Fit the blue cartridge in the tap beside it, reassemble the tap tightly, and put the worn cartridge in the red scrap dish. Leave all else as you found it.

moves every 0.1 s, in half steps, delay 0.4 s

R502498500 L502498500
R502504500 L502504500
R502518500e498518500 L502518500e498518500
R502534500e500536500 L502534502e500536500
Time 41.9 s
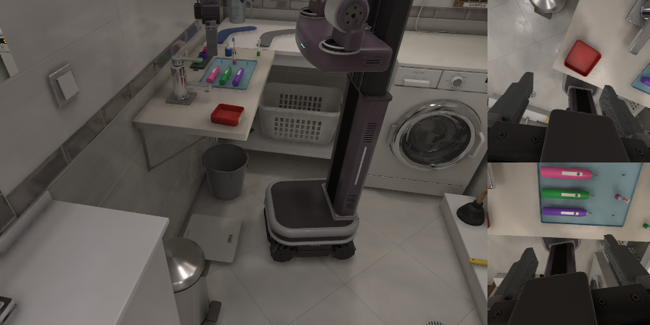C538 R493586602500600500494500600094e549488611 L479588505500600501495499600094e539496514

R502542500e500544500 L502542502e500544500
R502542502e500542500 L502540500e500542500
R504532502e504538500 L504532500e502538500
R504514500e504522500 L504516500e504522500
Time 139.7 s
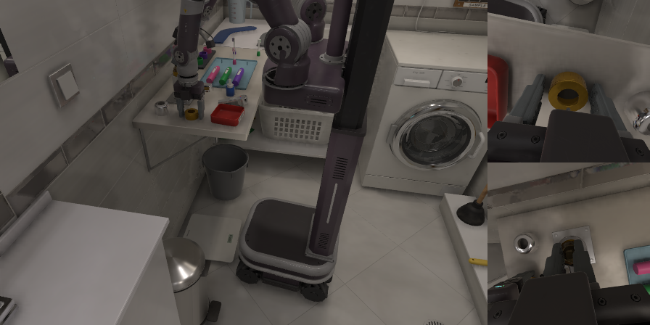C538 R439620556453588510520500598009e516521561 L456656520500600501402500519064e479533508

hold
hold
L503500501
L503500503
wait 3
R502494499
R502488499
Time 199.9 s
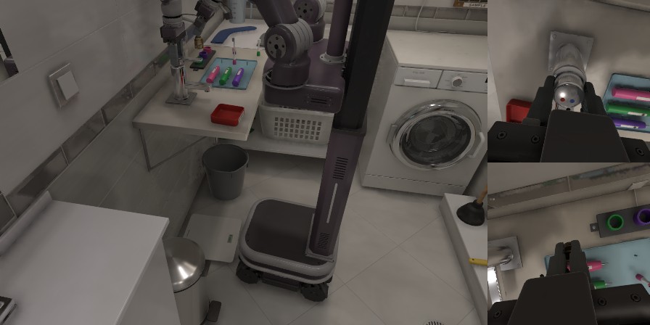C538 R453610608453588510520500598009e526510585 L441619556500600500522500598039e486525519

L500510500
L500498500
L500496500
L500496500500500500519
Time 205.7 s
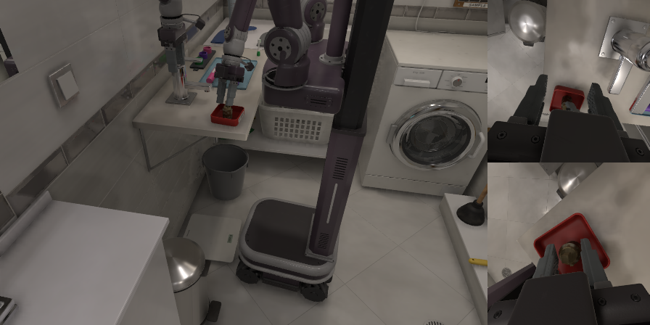C538 R486641517483591461422512562034e525527554 L447610522500600500522500598058e496509498

R506418513
R510422518502500499500e520430516 Le500502500
R509440516
R508464510
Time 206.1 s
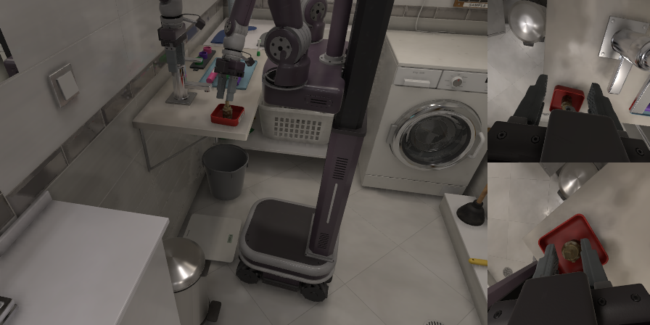C538 R486635518483591461422512562034e526522555 L447610522500600500522500598058e496509498

R504484505
hold
hold
hold
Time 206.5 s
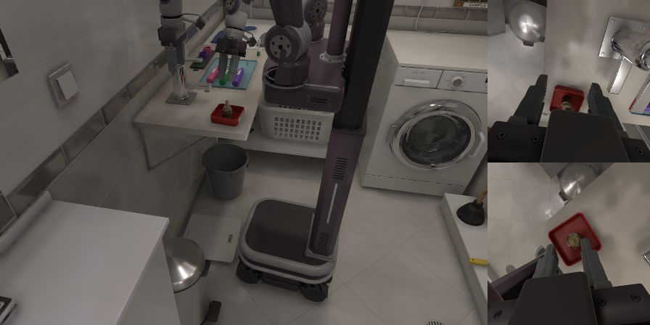C538 R487619521483591462423512562034e531508559 L447610522500600500522500598058e496509498

hold
hold
hold
hold
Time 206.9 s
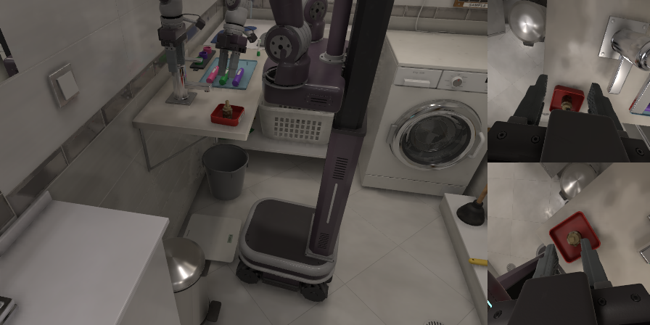C538 R487617521483591462423512562034e532507559 L447610522500600500522500598058e496509498

hold
hold
hold
hold
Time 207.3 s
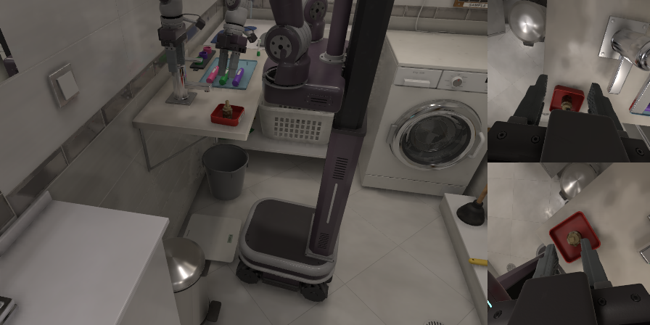C538 R487617521483591462423512562034e532507559 L447610522500600500522500598058e496509498

hold
hold
hold
hold
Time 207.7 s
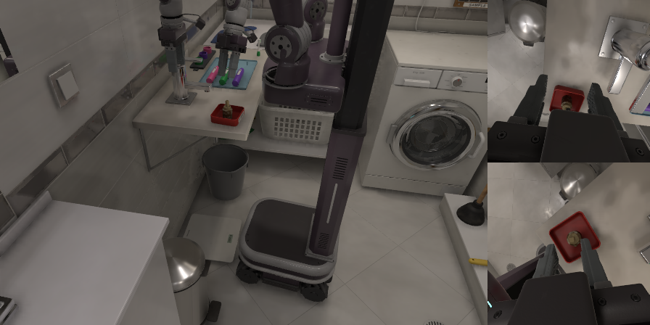C538 R487617521483591462423512562034e532507559 L447610522500600500522500598058e496509498

done
